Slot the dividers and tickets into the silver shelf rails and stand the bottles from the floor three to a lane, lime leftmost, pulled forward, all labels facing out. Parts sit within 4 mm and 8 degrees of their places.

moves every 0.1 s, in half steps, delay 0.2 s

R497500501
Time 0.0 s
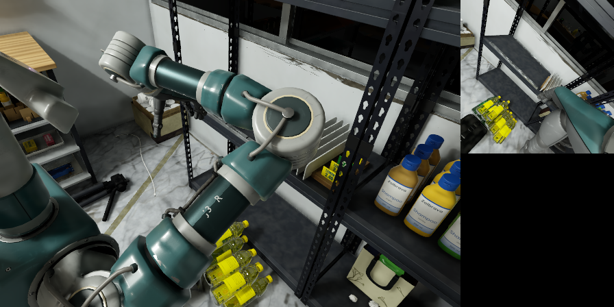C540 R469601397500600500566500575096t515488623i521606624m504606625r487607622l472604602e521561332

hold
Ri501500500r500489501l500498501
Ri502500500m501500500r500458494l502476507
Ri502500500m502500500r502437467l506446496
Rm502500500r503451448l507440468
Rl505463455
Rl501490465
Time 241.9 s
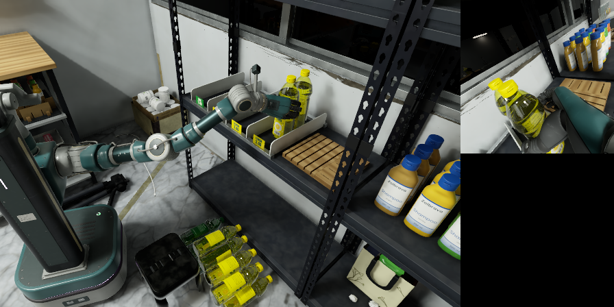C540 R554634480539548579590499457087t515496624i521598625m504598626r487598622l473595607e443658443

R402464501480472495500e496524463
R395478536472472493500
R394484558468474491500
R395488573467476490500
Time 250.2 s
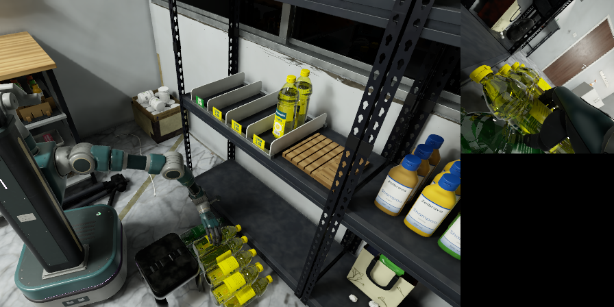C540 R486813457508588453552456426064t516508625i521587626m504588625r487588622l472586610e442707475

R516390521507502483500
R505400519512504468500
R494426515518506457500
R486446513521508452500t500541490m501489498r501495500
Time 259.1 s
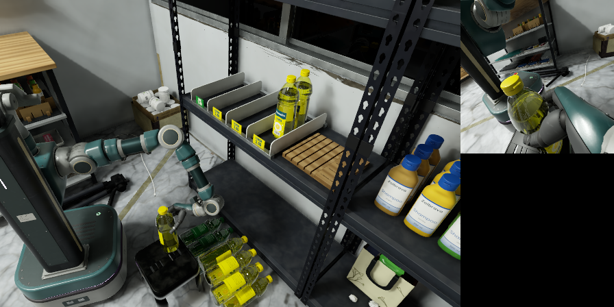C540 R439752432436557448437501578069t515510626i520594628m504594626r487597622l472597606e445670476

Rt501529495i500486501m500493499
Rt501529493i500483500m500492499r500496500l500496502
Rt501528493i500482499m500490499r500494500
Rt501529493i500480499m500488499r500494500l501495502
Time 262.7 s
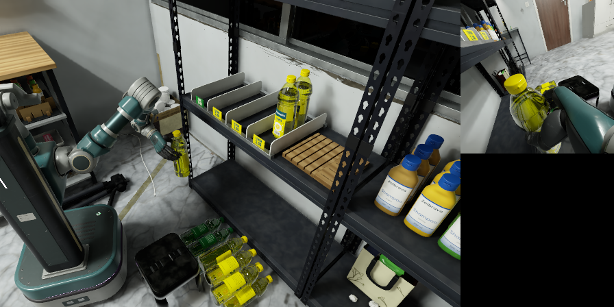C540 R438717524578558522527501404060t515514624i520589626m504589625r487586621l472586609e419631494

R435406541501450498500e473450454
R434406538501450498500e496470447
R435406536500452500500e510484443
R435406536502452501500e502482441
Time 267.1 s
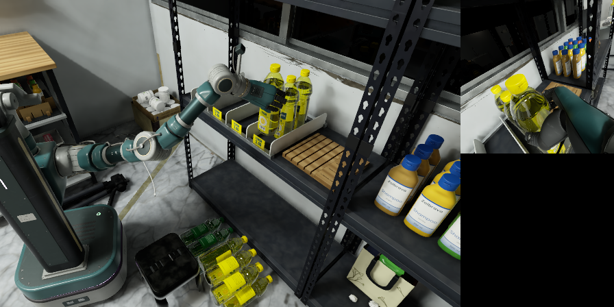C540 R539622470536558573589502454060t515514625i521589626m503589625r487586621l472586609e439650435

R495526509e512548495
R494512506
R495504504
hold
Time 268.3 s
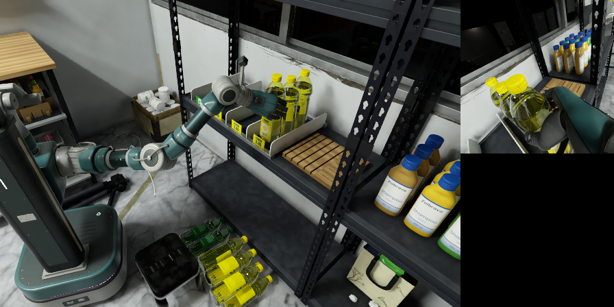C540 R540629471537558573589502454060t515514625i521589626m503589625r487586621l472586609e441659433

R495502501498502499500
R493512505496504500500
R493518505496502500500
R494520503497502501500
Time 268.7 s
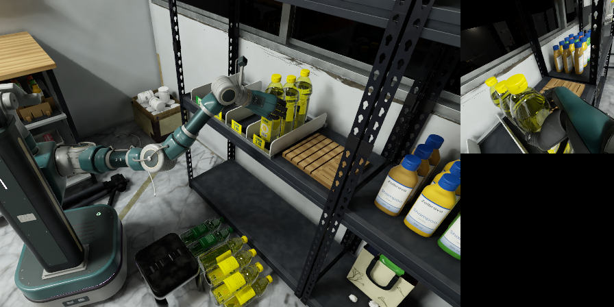C540 R540631472538559572588501453060t515514625i521589626m503589625r487586621l472586609e442661432

R496516500
R495512501
R496508500
R497506501t504527495i499484500m501489499r500497499
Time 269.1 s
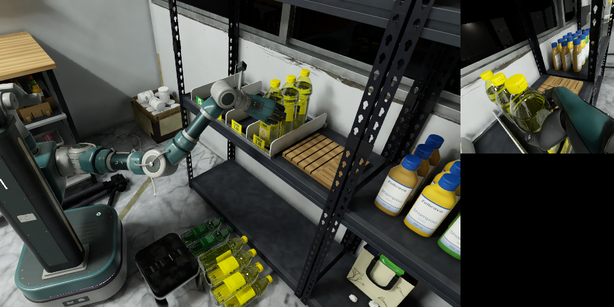C540 R540636472538560570588501452060t515514625i521589626m503589625r487586621l472586609e442666431

R497502501t501509499i500495500m500496500r500499500
Rt500499500i500501500m500501500r500501500
Rt500499500r500502500l500502500
Rt500499500i500502500m500502500r500502500l500503500
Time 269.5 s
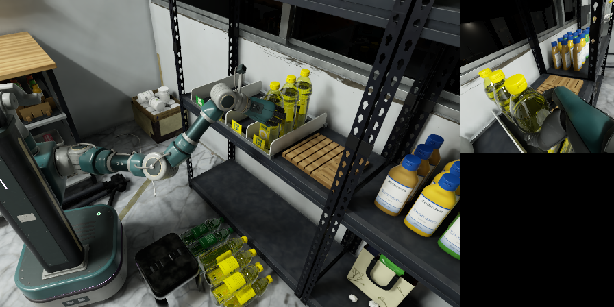C540 R540637472538560571588501452064t515511625i521590626m503590625r487586621l472586609e442667430

Rt500499500i500501500m500502500r500503500l501500500
Rt500495499i500505500m500505500r500505500l501502500
Rt500486499i500508500m501510500r500510500l500507498
Rt500488500m501508500r501507500
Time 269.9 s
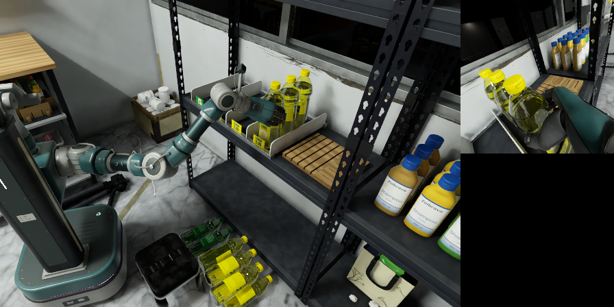C540 R540637472538560571588501452070t515509624i521594626m503593625r487590621l473588609e442667431

Rt500493500i500504500m501503500r501503500l499506498
Ri500499500m500498500l500503499
Ri500497500m500496500
Ri500496500m500495500
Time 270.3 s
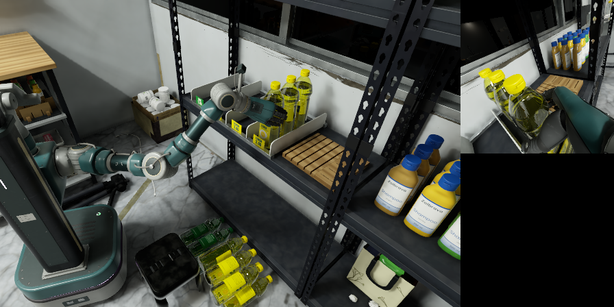C540 R540637472538560570588501452088t515498624i521601626m504600625r488596621l472596607e442667431

Ri500497499m500497500
Ri500498500
Ri500499500
hold
hold
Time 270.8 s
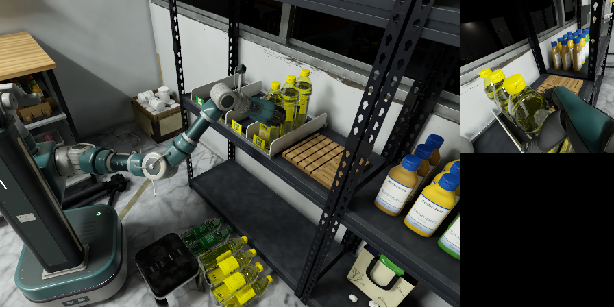C540 R540637472538560571588501452083t515498624i521596626m504596625r488596621l472596606e442667431

R498500499
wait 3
R502498501t500503500r500498500l500499501
R504498500t500509501i500497500m500498500r500494500l500496502
R503498502t500503500i500498500r500497500l500499501
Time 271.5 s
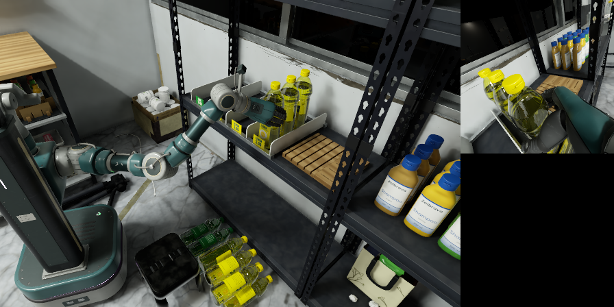C540 R540638472538560570588501452083t515498624i521596626m504596625r488596621l472596606e442667431

Rt500506500i500494500m500492500r500494500l500496502
Rt500509500i500489500m500488500r500490500l500491502
Rt500511500i500489500m500488500r500488500l500488501
Rt500499500i500494500m500497500r500495500l500495500
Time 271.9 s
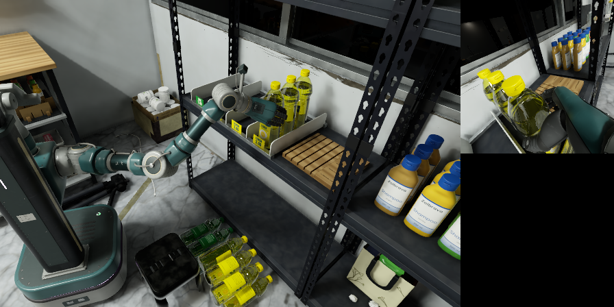C540 R541637472538560571588501452070t515505624i521591626m504590625r488590621l473591608e443666431

Rt500514499i500495500m500497499l500501500
Rt501530496i500488500m500494499
Rt502541492i499481499m500490499r500497500
Rt503538492i499481498r500495500
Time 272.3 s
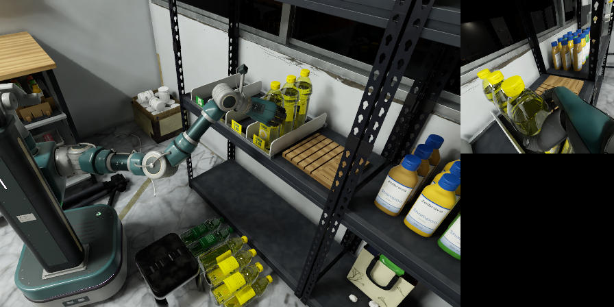C540 R541637472538560570588501452064t515508624i521586626m504587625r488583621l473585609e443666431

Rt503539491i499477497m500486498r500494500l500497500
R498496499t503538491i500477497r500494499
R498490499r500494499
R494486499498498499500m501487498
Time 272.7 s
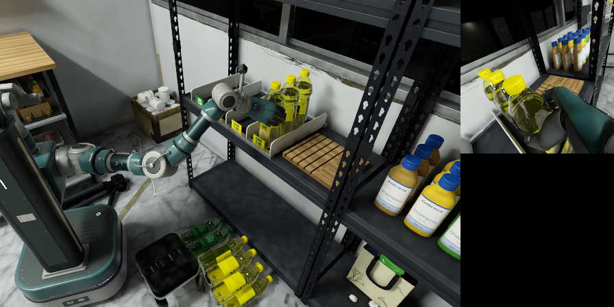C540 R541637472538560571588501452060t515511625i520586626m503586625r487582622l473583610e443666431

R489486498498496499500
R489490498501496498500
R493500500
R496504500
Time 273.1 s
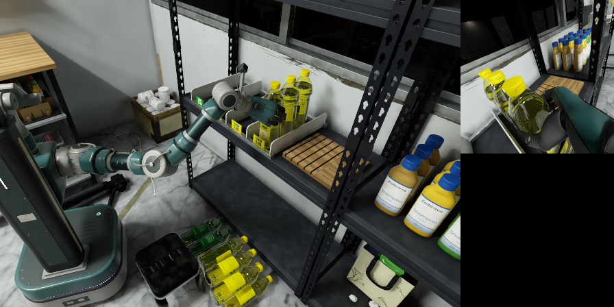C540 R540636471537561570588501453060t514511625i521585625m503586625r487581621l473582610e442665431

R496502500t503529495i500484499m501490499r501496500
R496502502t500510500i500495500m500497500r500499500
Rt499499500i500501500m499500500r500501500
Rt499499500m500501500l500502500
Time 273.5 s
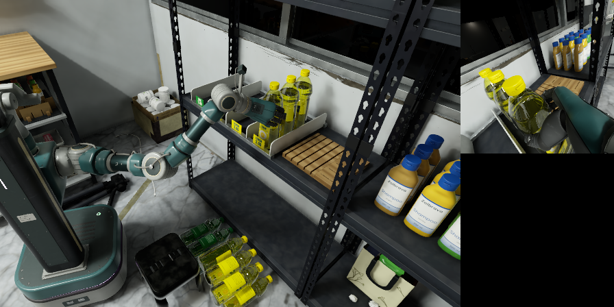C540 R540637471537560571589500454060t515511625i521586625m504586625r487581621l473582610e442667430

Rt499499500i500501500m500501500r500502500l500503500
Rt499499500i500501500m500502500r500502500l500503500
Rt499494499i500504500m500505500r500507500l500503500
Rt500489499i500510500m500511500r500512500l500508498
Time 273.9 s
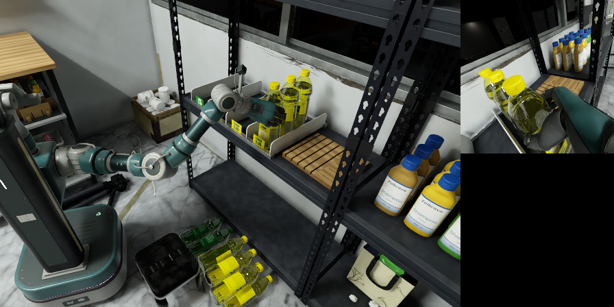C540 R540637471537560571589500454067t514507625i521589625m504589626r487584621l473585610e442667430

Rt501491500i500510500l500508498
Ri500504500m501504500r500505500l500506498
Rt501500500i500498500m501498500l499504498
Ri500496500m500496500
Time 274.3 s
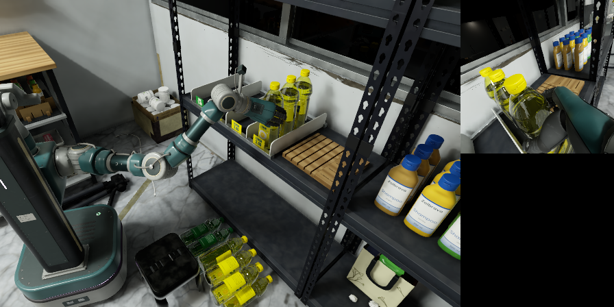C540 R540638471537560571589500454087t514497624i521600625m503599626r487596621l473594608e442667430

Ri500497500
Rl500499501
hold
R497496498t500497500i500503500m500503500r500503500l500502499
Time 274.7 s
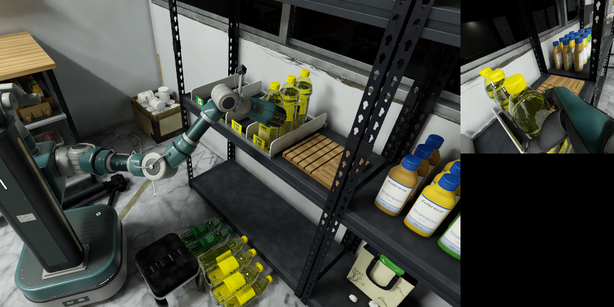C540 R540638471537560571589501454082t515498624i521596626m504596626r487596622l472596606e442667430

R488478484500498500500t500495500i500505500m500505500r500505500l500505498
R479458465500494500500
R463440444500484500500
R448434439498472499500
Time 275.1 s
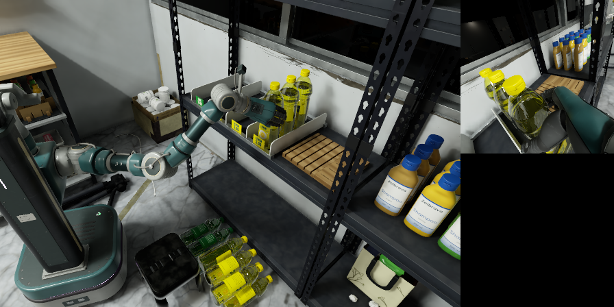C540 R538635469536560572589501455090t515494624i521600626m504599626r487600622l473597606e441664429

R425440470493462491500e484476479
R406452510487458486500e495502485
R399464543485462482500e501520487
R396470559483468478500
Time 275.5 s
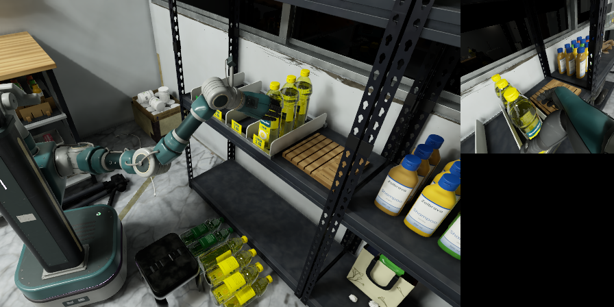C540 R527623460523561576596498472092t515493624i521600626m504600626r487601622l472599605e438658424

R396476571483472478500
R398476575483472478500
R399478578482474476500
R400480580482476476500
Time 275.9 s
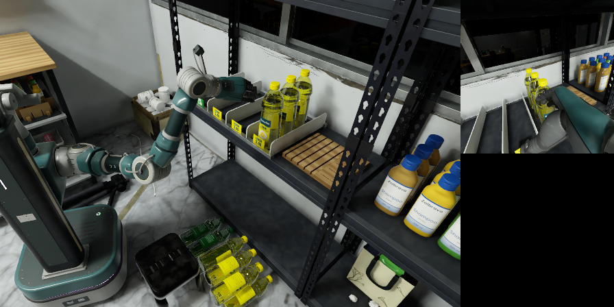C540 R503616473514569571598480500092t515493624i521600626m504600626r487601622l472599605e438662422

R400486580481476477500e507496520
R400494580479476476500
R402508580476478477500
R404524576472478481500
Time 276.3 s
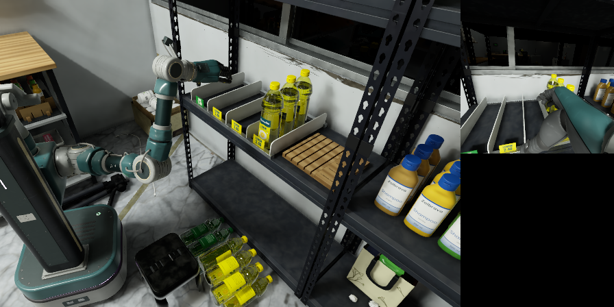C540 R484613488515575564592466519092t515493624i521600626m504600626r487601622l472599605e438661423

R410546570466482483500
R419566564462486485500
R432586553460490488500e508502518
R447600543458494492500
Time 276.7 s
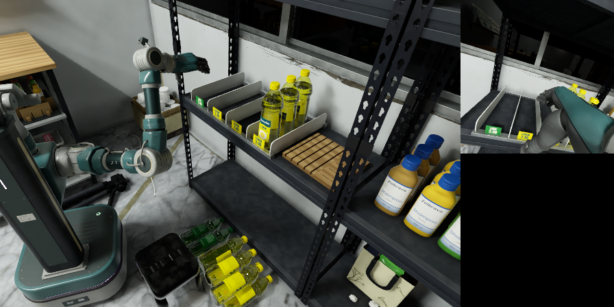C540 R463621506520587546581459543092t515493624i521600626m504600626r487601622l472599605e439657427

R460608532459498495500
R470614524460502497500e491486488
R480618514461504500500e488482484
R486620508461506500500e497490498
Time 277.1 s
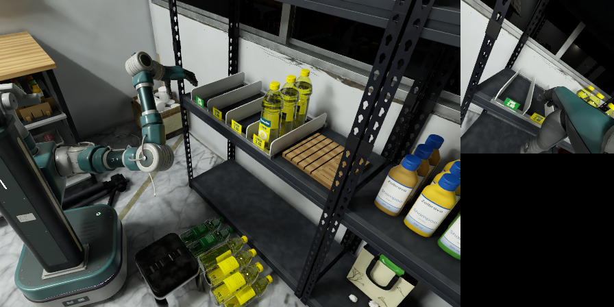C540 R453640513523595522577468555092t515493624i521600626m504600626r487601622l472599605e440658430

R493622505462508501500e503496511
R498622503465510500500e505498519
R501620498465512500500e507498523
R503622495467514501500
